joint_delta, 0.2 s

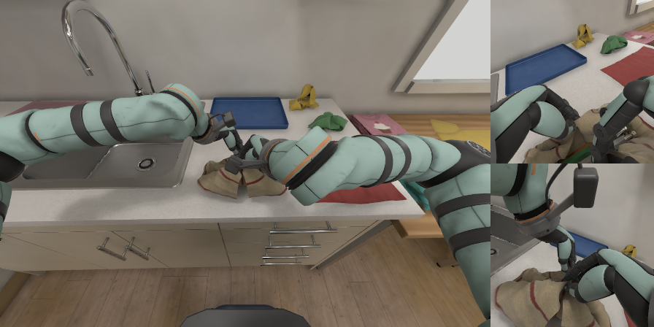R joints 88 45 -54 136 83 -116 152, 446 7 1020, 18 46 -87, 98 -10 15, 0, tips 11 40 102, 19 44 104, 3 46 105. L joints 94 57 -66 115 94 -71 109, 505 10 990, -19 -49 -85, -98 11 16, 0, tips 6 -41 101, 17 -39 103, 4 -48 107. Torso joints 178. Base. Head 0 35. Camera 191 0 1294, 68 0 -73, 0 -100 0

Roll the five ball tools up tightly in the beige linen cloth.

R503504500514509497509500t505523487i497482490m501490495 L502506499518496495521500t508493498i500501499m500508496 B500500500
